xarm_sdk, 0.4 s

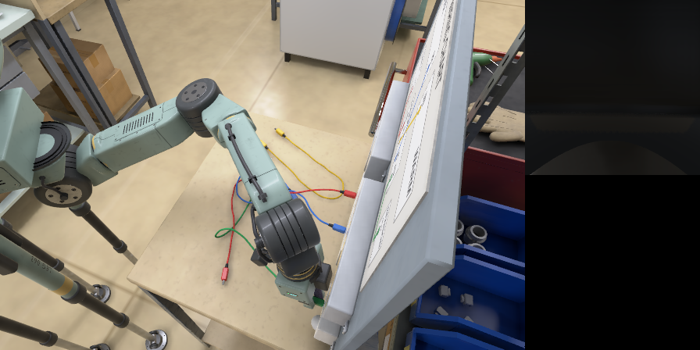R 676 -388 78, 16 -12 -98, -61 -80 0, 11. Base. Camera 569 -545 716, 12 58 -81, 96 -26 -4
arm.set_servo_cartesian([676.0, -388.0, 78.1, -179.8, -11.8, -37.3])
arm.set_gripper_position(79)
base.move(0.0, 0.0, 0.0)

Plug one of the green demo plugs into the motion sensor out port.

arm.set_servo_cartesian([674.9, -388.0, 78.1, -179.8, -11.7, -37.4])
arm.set_gripper_position(185)
base.move(-0.1, 0.1, 0.0)
